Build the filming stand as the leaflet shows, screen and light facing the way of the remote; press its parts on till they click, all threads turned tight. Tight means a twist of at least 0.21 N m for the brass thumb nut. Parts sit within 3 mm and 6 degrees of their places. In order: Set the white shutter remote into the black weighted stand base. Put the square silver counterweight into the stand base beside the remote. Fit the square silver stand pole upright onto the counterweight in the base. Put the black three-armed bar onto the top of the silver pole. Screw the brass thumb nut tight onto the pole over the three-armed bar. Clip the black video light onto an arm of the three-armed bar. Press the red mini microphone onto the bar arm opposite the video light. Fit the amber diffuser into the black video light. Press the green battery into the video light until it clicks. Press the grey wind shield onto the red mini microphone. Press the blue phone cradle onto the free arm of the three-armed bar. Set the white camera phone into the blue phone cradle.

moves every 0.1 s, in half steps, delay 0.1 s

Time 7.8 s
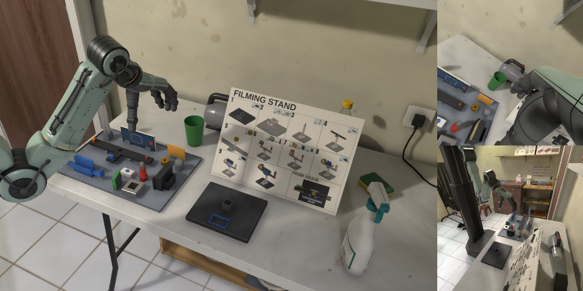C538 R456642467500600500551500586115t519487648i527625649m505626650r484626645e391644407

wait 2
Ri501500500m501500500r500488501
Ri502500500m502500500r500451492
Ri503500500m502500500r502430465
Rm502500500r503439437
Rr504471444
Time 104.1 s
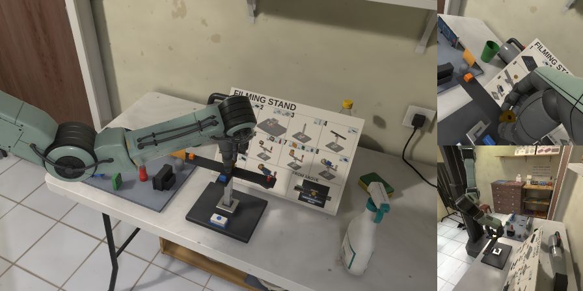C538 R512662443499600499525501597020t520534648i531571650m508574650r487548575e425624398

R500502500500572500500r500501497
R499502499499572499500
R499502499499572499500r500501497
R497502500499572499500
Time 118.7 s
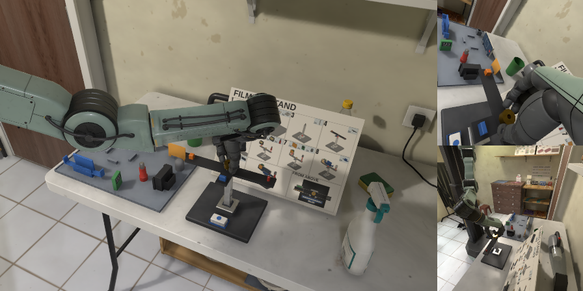C538 R512663442500600500468500595027t520532649i531578650m508578650r487548580e442601401

Rt500499500i500495500m500495500
Ri500495500m500495500
Ri500499500m500498500
R500500500499504499500t500506499i500499499m500499499r500500499
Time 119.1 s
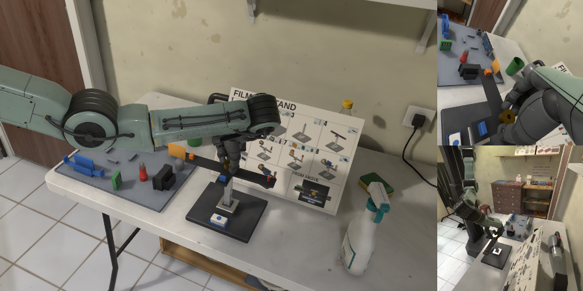C538 R512663443500600500468500595024t520531649i531575650m508574650r487548580e442601401

R499500499499520499500t501512498i499497499m500498499r500500497
R499500499500536500500t501514497i499494498m499495497r500500496
R500500500501542501500m499494497
R499500501500544500500t502512497i499492498m500493497r500500497
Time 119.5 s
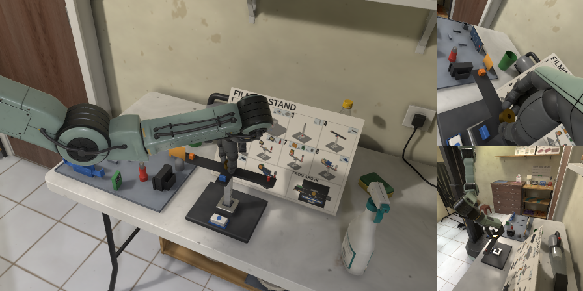C538 R512663442500600500490500600021t519535648i531575650m508574649r487548576e435612399

R499500501500550500500r500500497
R499500501500560500500m500494498r500500497
R500500500500568500500r500501497
R497500500501572499500r500501497
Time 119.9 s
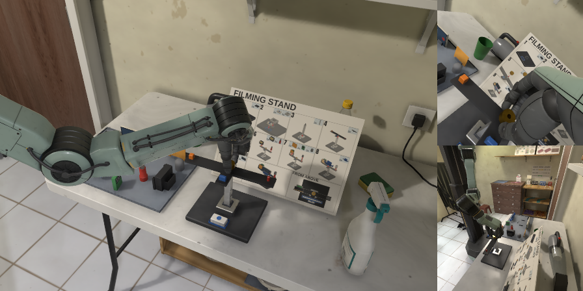C538 R512663442499600500535501594021t519534648i531574650m508574649r487549572e424625398

R497500500499572499500
R499500501499572499500r500501497
R499502501499572499500
R499500501499572499500
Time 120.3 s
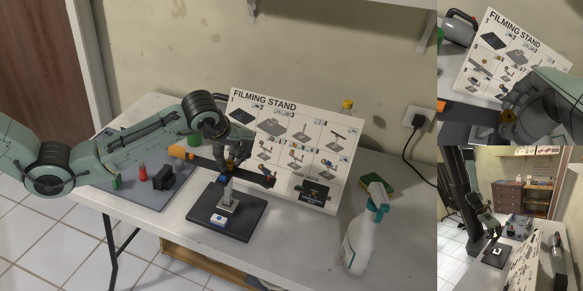C538 R512663442499600500580500560020t519535648i531574650m508574650r487550569e412634400

R499500501500572500500t503512497r500502498
R499500501499570501500
R497500500497570500500
R499502501497570500500
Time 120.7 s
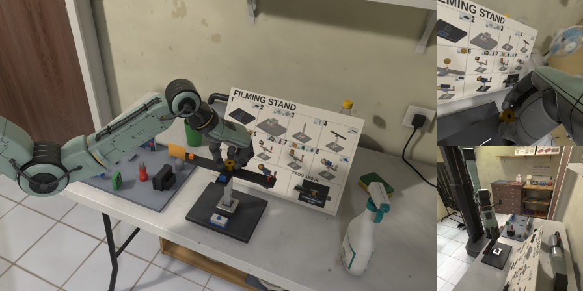C538 R512663442499600501600501510020t519535648i531575650m508574650r487552567e407636406

R499502501497572500500
R499500501497574500500
R499500501497574500500
R499502501499576501500
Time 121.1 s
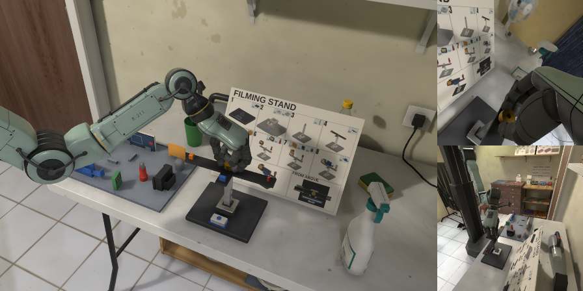C538 R512663442500600501589500455020t519535648i531575650m508574649r487552567e410632414

R499500501497576503500
R499500501497572503500
R499500501497568503500
R499500501499564501500
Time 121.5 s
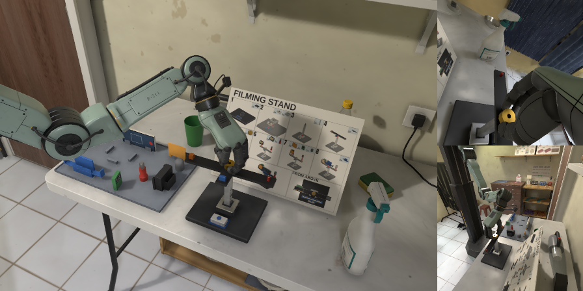C538 R512663442500600501552501414020t520535648i531575650m508574649r487552567e419621423

R499500501499554501500
R499500501499544501500
R499500501500540503500
R499500501500538503500
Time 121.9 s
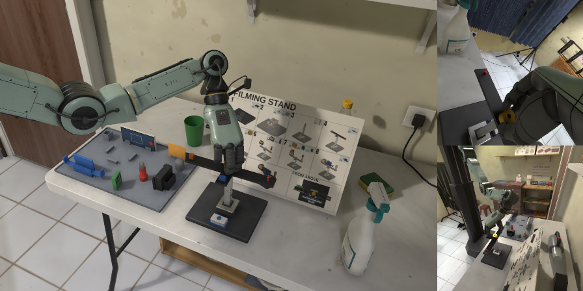C538 R512663442500600501516500401020t520535648i531575650m508574649r487552567e428607428

R499500501500534500500
R499500501500520500500
hold
hold
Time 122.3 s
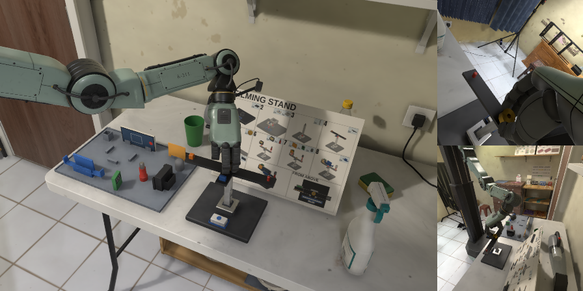C538 R512663442500600500500500400020t520535648i531575650m508574649r487552567e433599431

Rt501511498m500495499
R499498501t501505499i499497499m500498499
Rt500499500i500501500m500500499
R500498500500496500500m500501500
R500498500500482500500t500499500
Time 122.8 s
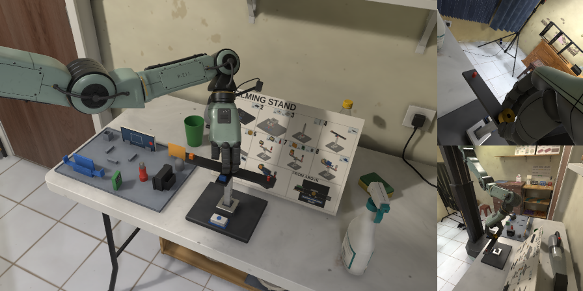C538 R512663442500600500501500400023t520533649i531576650m508575649r487552567e432599430

R499500501500468500500t500499500i500501500m500501500
R499500501500462500500t500498500i500502500m500502500
R500500500500460500500t500496500i500505500m500506500r500499502
R500500500500458500500t500497500i499506499m500508500r500498506
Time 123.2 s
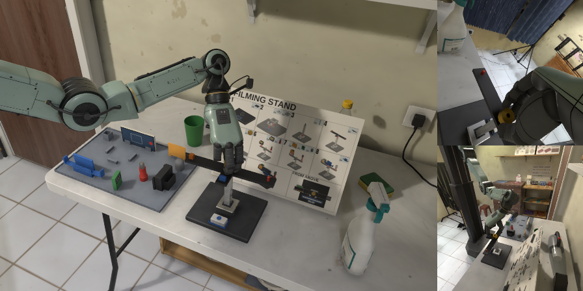C538 R512663442500600500528501404028t520531649i532579650m508578650r487552567e425612427

R500500500500448500500t500499500i499504500
R500500500500436500500m500502500r500499506
R499502499501432499500i500499500m500499500r500499506
R499502499501428499500r500499506
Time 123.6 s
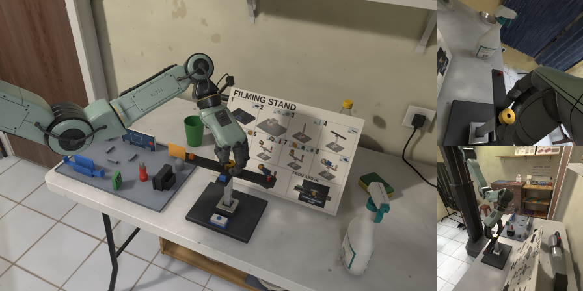C538 R512663442499600500568501427034t520530649i531583650m508583650r487550575e415625420

R501500499500426500500
R501500499501426499500
R500502500501426499500
R500502500501426499500
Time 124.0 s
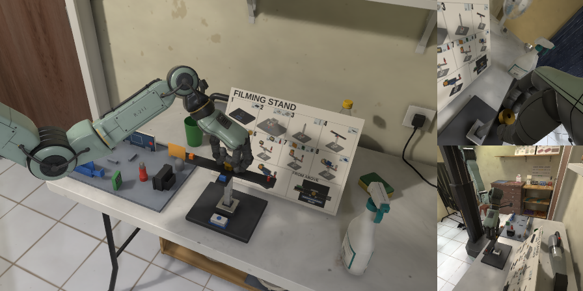C538 R512663442499600499597501476033t520530649i531582650m508582650r487549579e408634411

R500500500503428500500
R501500499501430501500r500500501
R501500499501430501500
R500500500503430500500
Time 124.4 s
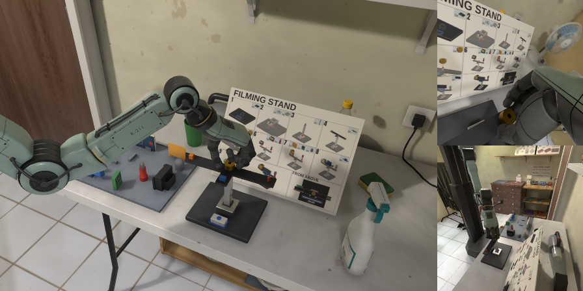C538 R512663442499600499595501531033t520530649i531582650m508582650r487549580e409636404

R500500500503430500500
R501500499501430501500
R501500499501428501500
R500502500503426503500
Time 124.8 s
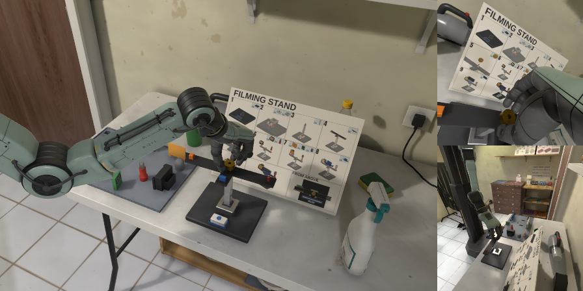C538 R512663442501600499565501576033t520530649i531582650m508582650r487549580e416632399

R501500499503428503500
R501498499501430501500
R499498499500430503500
R499498499500436503500
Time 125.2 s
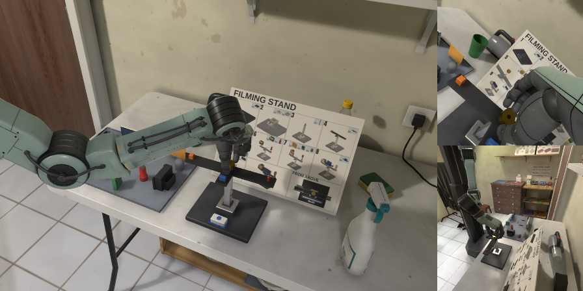C538 R512663442501600499515501599033t520530649i531582650m508582650r487549580e428620398

R500498500501448501500
R500498500501456501500
R500498500499458501500
R500498500499462501500
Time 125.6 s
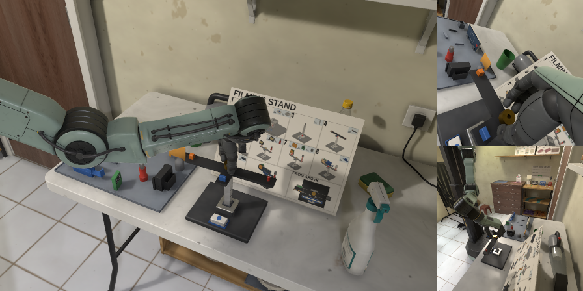C538 R512663442500600500477501597033t520530649i531582650m508582650r487549580e439606400

R500498500500478500500
hold
hold
hold
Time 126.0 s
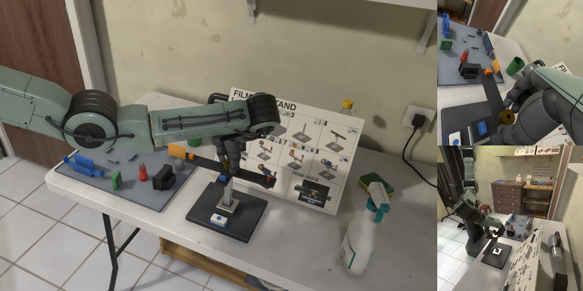C538 R512663442501600500468500595033t520530649i531582650m508582650r487549580e442601401

hold
R500502500t500502500i500498500m500498500
Rt500505500i500495500m500495500
R500502500
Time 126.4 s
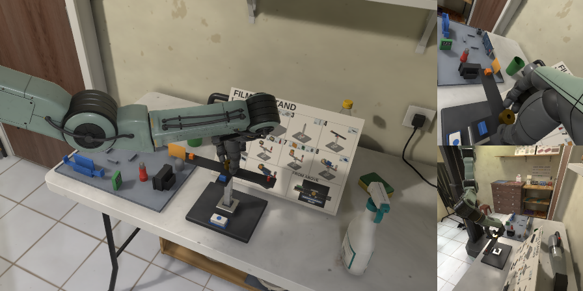C538 R512663442500600500468501595029t520532649i531580650m508580650r487549580e442602401

Rt500504500i500495500m500495500
Rt500499500i500495500m500495500
Ri500495500m500495500
R499500501i500495500m500501500
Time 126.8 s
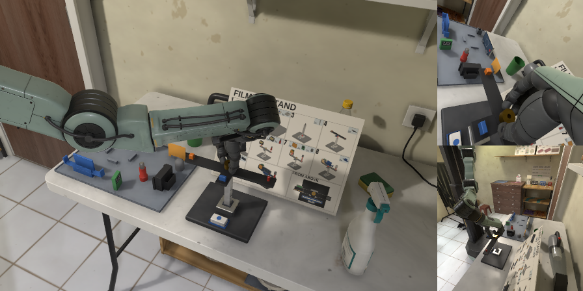C538 R512663442500600500468501595023t520532649i531574650m508575650r487549580e442601401

R500500500500504500500t500505499i500499499m500499499
R501500499500520500500t500510498i499498499m500497498r500500497
R500500500500536500500t500512497m500495498r500500496
R497500500500542500500t501508498m500496499
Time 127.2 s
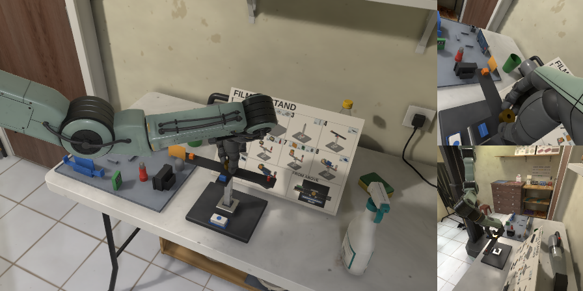C538 R512663442500600499482501598021t519534648i531574650m508576650r487549578e438608399

R499500501500544500500t501508498i499496499r500500497
R500500500500550500500t502509498i499495498m500495498r500500497
R500500500500560500500t502511498m500494498r500500497
R499500501500568500500t502512497i499494498r500500497
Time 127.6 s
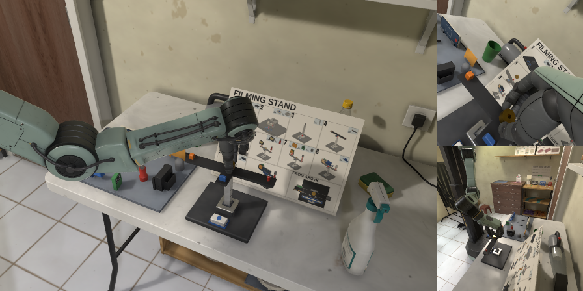C538 R512663442500600499522501598021t519535648i531574650m508575650r487549574e427622398

R499500501500572500500r500501497
R500500500500572500500r500501497
R499500501499572499500r500501497
R499500501499572499500
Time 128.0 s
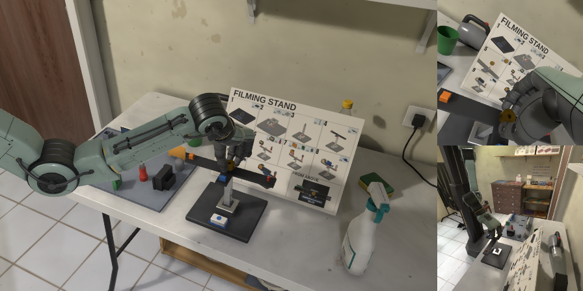C538 R512663442499600500571501571020t519535648i531574650m508575650r487550570e415632399

R499500501499572499500t503512497r500501498
R499500501499570499500
R499500501499570499500
R499500501499570501500
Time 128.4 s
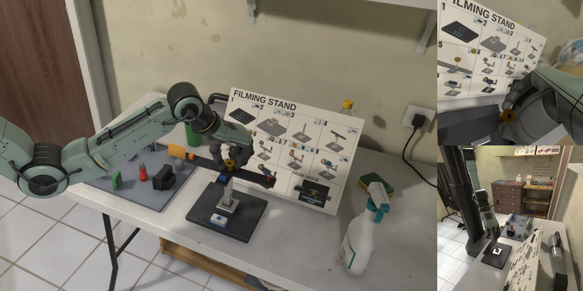C538 R512663442500600501597500523020t519535648i531574650m508576650r487551568e408636404

R499500501499570501500
R499500501497572500500
R499500501497574500500
R499500501499574501500
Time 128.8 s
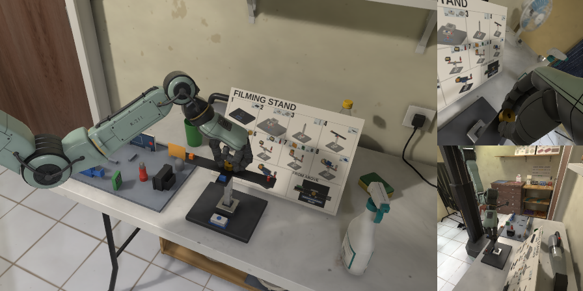C538 R512663442500600501595500468020t520535648i531574650m508576650r487551568e408634412

R499500501497576503500
R500500503497576503500
R499500501499572501500
R499500501499568501500
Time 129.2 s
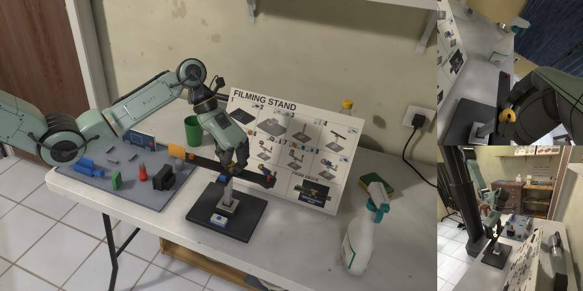C538 R512663442501600502562501422020t520535648i531574650m508575650r487551568e416624421

R499500501497564503500t502511497m499493497r500501499
R499500501497554503500
R499500501499544501500
R499500501500538503500
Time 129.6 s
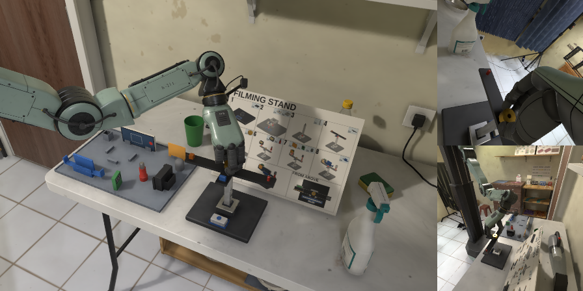C538 R512663442501600500524500403020t520535648i531574650m508575649r487552567e425611427

R499500501500538503500
R499500501500534500500
R499500501500520500500
Rt502509498i499495498m500495498
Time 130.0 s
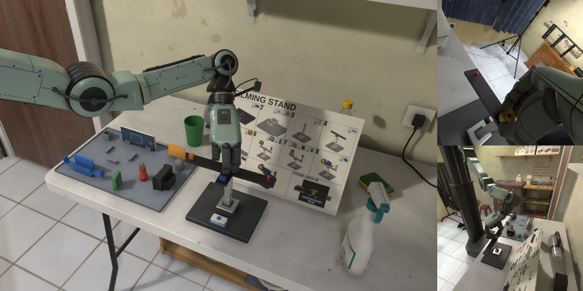C538 R512663442501600500501500400020t520536648i531574650m508575649r487552567e432599431

Rt501508499i499495499m500496499
Rt501509498
R500498500t501507499i499496499
Rt500502499i500498499m500499499
Rt500499500i500500499m500500499
Ri500501500m500501500
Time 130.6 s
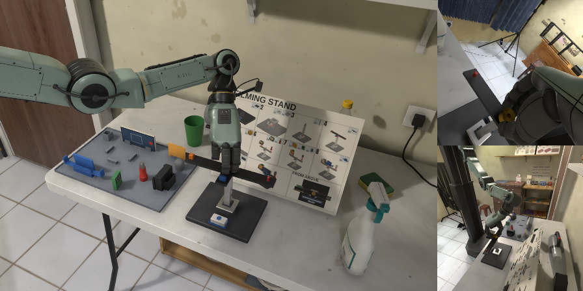C538 R512663442500600500501500400022t520535648i531575650m508576649r487552567e432599430

R500498500500496500500t500499500m500501500
R500498500500482500500t500499500i500501500m500501500
R499500501500468500500t500496500i500503500m500503500
R499500501500462500500i500504500m500504500
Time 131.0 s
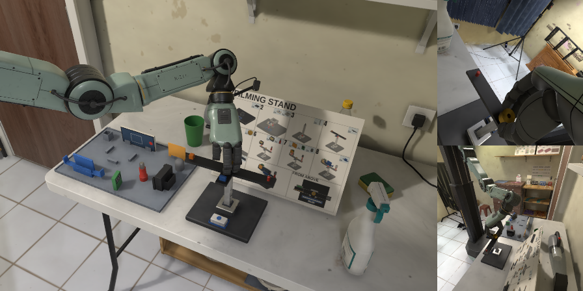C538 R512663442500600500514500401025t520533649i531577650m508578650r487552567e429606429

R500500500500460500500t500498500i500503500
R499500499500456500500i500503500r500498504
R499502499500446500500m500501500r500497507
R500502500500438500500t499500500r500497509
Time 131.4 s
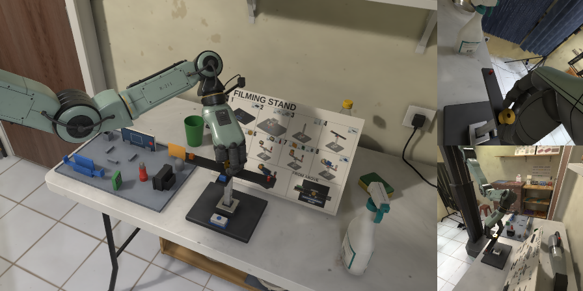C538 R512663442499600500548501412031t520531649i531581650m508581650r487550571e420619424

R500500500501432499500r500498507
R500500500501428499500m501501500r500500505
R499502499500426500500r500500503
R499500499501426499500i499500500r500500502
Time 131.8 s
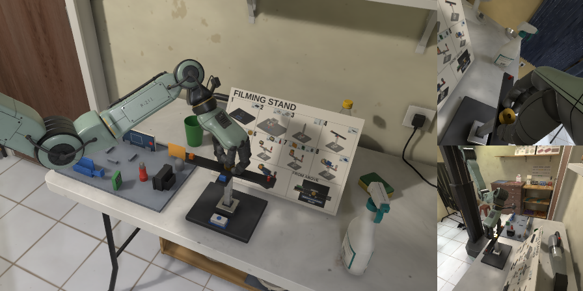C538 R512663442499600500587501451032t519530649i531582650m508582650r487549578e411631416

R500500500501426499500
R500502500501426499500
R501502499503428500500
R501500499501430501500
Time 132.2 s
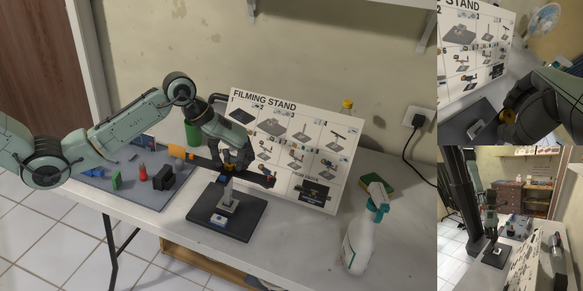C538 R512663442500600499600500506032t519530649i530582650m509582650r487548579e407636407

R500500500501430501500
R500500500503430500500
R501500499503430500500
R501500499501430501500
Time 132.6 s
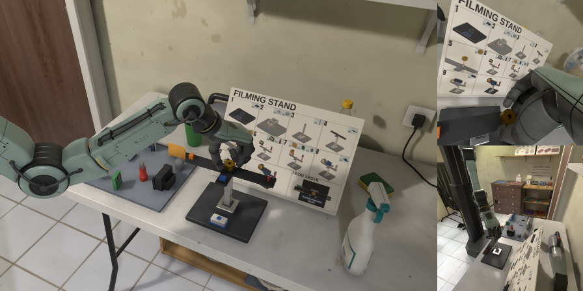C538 R512663442501600499582500557032t519530649i530582650m509582650r487548579e411635401

R501500499503428503500
R500502500503426503500
R500500500501428501500
R500498500500430503500
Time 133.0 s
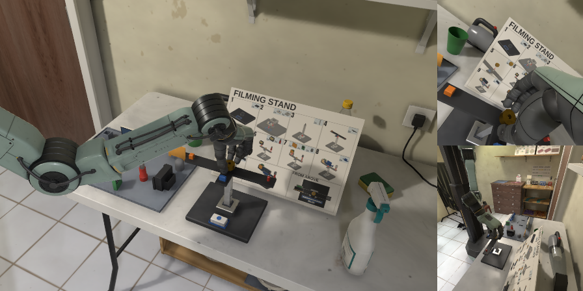C538 R512663442501600499539500592032t519530649i530582650m509582650r487548579e422627398

R500498500500430503500
R500498500501438501500
R499498499501450501500
R499498499500456503500
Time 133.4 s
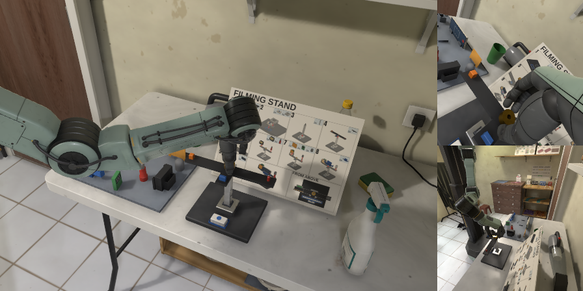C538 R512663442501600500493500600032t519530649i530582650m509582650r487548579e434613399

R500498500499458501500
R500498500500464500500
R500500500500480500500
hold
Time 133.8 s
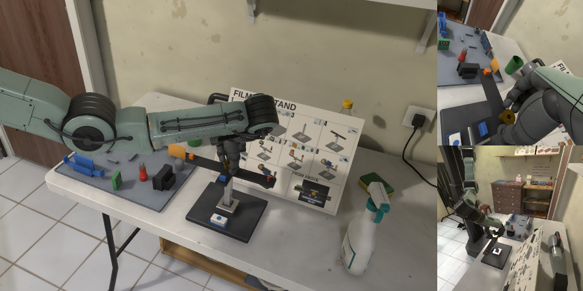C538 R512663442500600500468500595032t519530649i530582650m509582650r487548579e442602401

hold
R500498500
hold
Rt500503500i500497500m500497500
R500502500t500505500i500495500m500495500
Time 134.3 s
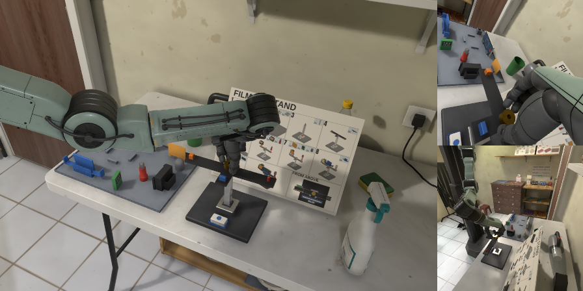C538 R512663442500600499468501595031t519531649i530581650m509582650r487548579e442601401

hold
Rt500499500i500495500m500495500
Ri500495500m500495500
Ri500495500m500495500
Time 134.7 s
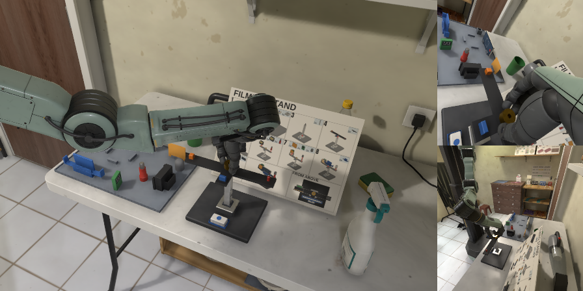C538 R512663442500600500468501595025t519532649i530575650m509576650r487548579e442601401

Ri500497500m499500500
Rt500507499i500499499m499499499
R501500499500508500500t501512498i500498499m499497499r500500497
R501500499500524500500t501513497i499496498m500495498r500500496
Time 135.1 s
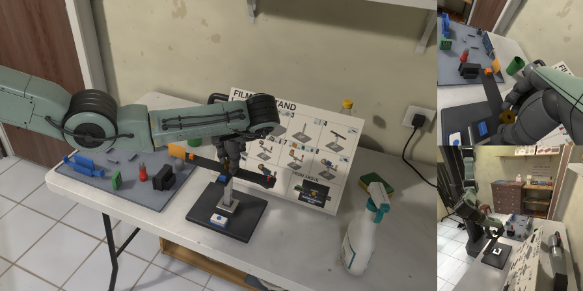C538 R512663442500600499470501596022t519533649i531574650m508575650r487548579e441603400

R500500500500538500500t501509498i499496499m500496499
R499500501500542500500t501509498i499494499m500494498r500500496
R499500501500544500500t501510498
R500500500500552500500t501512497i499493498m500493497r500500497
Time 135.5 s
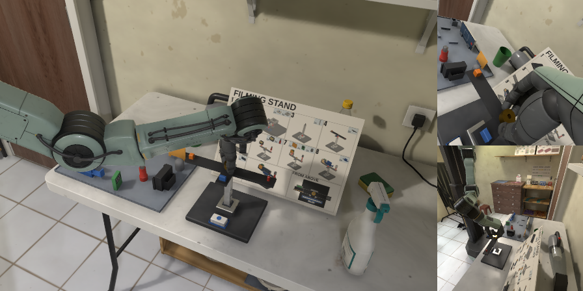C538 R512663442500600499501501600021t519533649i531574650m508574650r487548574e432615398

R500500500500562500500t502513497r500501497
R499500501500568500500r500501497
R497500500500572500500r500501497
R500500500499572499500r500501497
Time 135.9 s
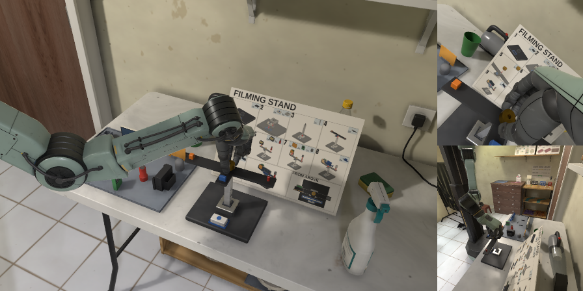C538 R512663442499600500551501586021t519534649i531573650m508574650r487549570e420628398

R499500501499572499500
R497500500499572499500
R499502501499570499500r500502499
R499502501499570499500
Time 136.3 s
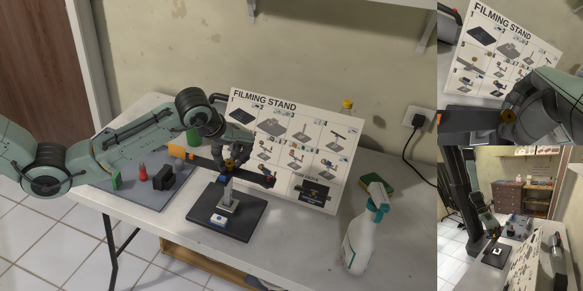C538 R512663442499600500589500547021t519534649i531573650m508575650r487550568e410635402

R499500501500570500500
R499500501499570501500
R499502501497572500500
R499500501497574500500
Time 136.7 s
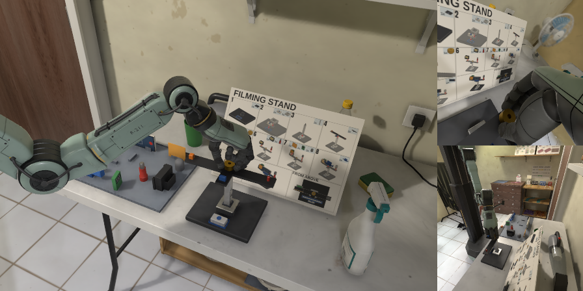C538 R512663442500600501600500493021t519534649i531573650m508575650r487552567e407636408

R499500501497574500500
R499502501499574501500
R499500501497574503500
R499500501497574503500
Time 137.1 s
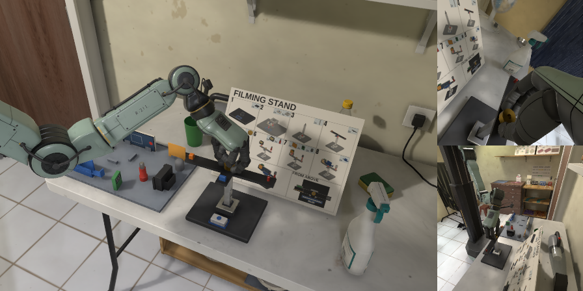C538 R512663442500600501580501440021t519534649i531574650m508575650r487552567e412629417

R499500501499572501500
R499500501499570501500
R499500501497564503500
R497500503497550503500
